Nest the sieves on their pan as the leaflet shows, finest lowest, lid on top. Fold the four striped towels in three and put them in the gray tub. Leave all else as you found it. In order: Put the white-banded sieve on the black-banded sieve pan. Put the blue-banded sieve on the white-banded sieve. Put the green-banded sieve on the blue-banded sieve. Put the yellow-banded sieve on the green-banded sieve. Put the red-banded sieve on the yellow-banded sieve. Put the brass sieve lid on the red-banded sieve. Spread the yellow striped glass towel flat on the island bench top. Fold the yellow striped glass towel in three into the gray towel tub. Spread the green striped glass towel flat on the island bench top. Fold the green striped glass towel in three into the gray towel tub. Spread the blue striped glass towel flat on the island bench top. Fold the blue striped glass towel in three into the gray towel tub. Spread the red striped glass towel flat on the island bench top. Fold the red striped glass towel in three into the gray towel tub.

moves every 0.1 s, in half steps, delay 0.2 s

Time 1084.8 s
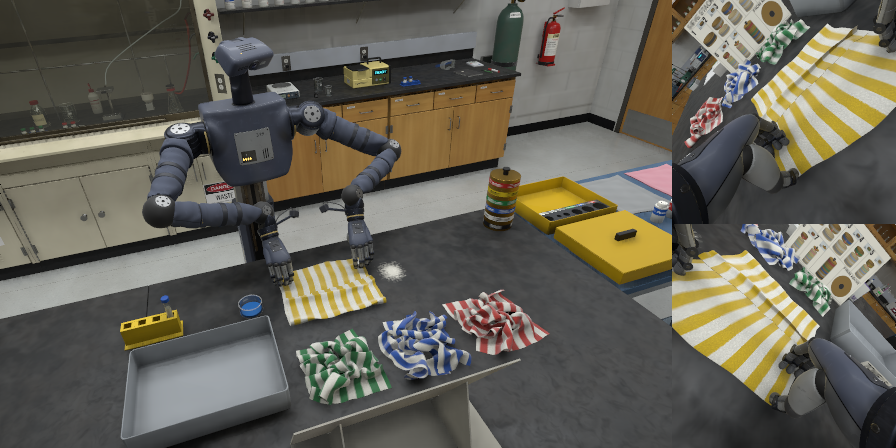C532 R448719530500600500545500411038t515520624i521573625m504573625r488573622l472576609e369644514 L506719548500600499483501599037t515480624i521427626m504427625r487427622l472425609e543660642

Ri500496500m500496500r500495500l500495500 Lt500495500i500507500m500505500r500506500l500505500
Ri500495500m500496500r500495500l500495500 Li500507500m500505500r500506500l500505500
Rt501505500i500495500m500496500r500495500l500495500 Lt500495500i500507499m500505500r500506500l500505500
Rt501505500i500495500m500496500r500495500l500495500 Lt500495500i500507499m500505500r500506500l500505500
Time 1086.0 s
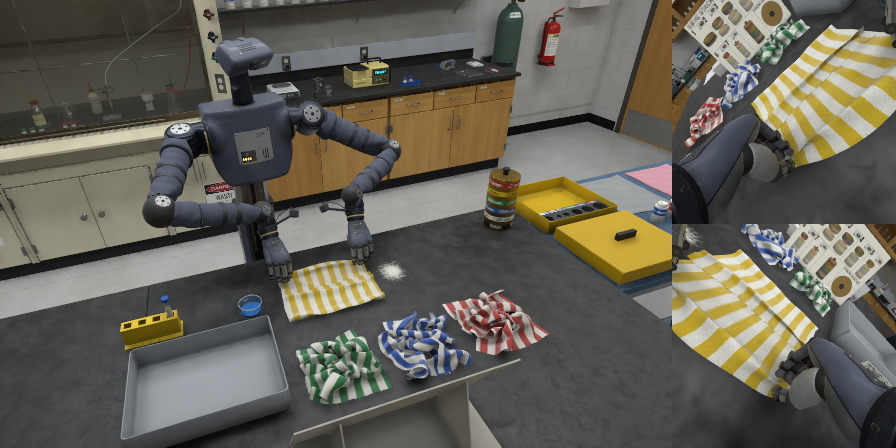C532 R448719530500600500545500411011t515531625i521556626m504558625r487552622l472556609e369644514 L506719548500600500484501599004t514466626i521448626m504445626r487450622l473444609e543660642

Rm500494500l500496500 Lt501491498m500502499l500505500
Ri500496499m500494499 Lt503474491i498510496m500505496
Rm500494499 Lt505459481i498518491m501508494
Rt501511498i499497499m500497499 Lt508451471i497524487m501513492
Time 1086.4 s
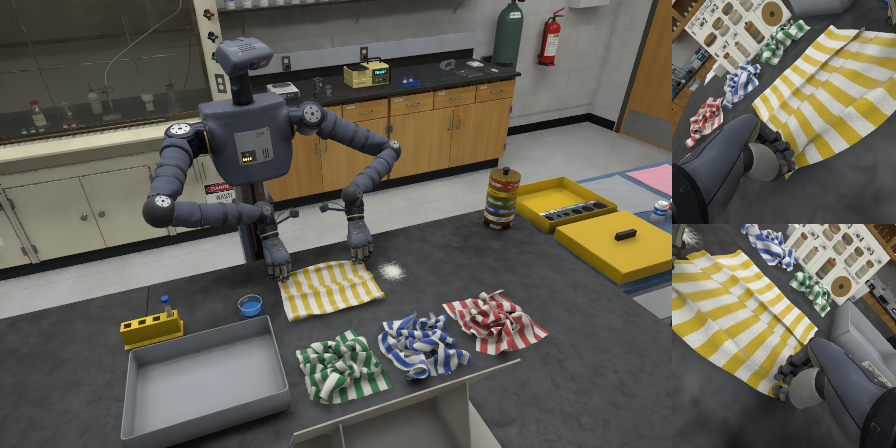C532 R448719530500600500545500411005t515531625i521549625m504553626r487547622l472550609e369644514 L506718548500600499484501599002t514466626i522450626m504449626r487453622l472449609e543660642

Rt503528490i498489495m501494496 Lt508452472m501512493
Rt506542479i497481490m501490494 Li498525487
Rt507544475i498476487m501488493 Lm497511494
hold
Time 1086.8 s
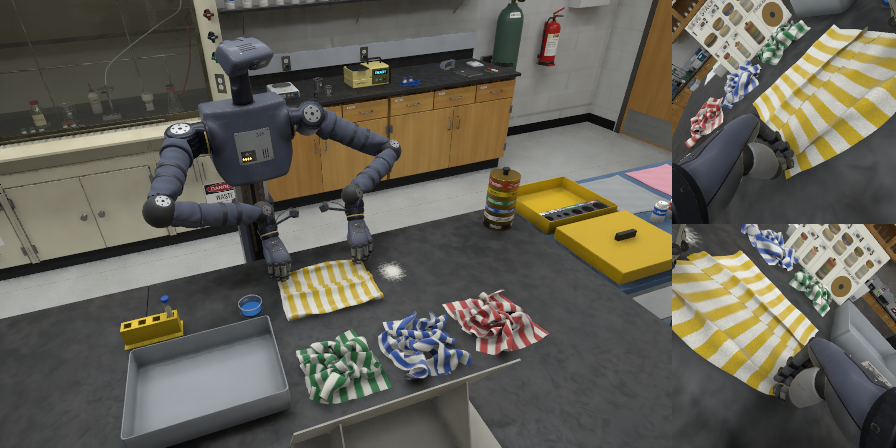C532 R448719530500600500545500411000t514534625i520548625m504550625r487546622l472549609e369644514 L506718548500600499484501599000t514462625i521450626m508450625r487453622l472451609e543660642

hold
hold
R500500496 L500502500
R500492494 L500496500
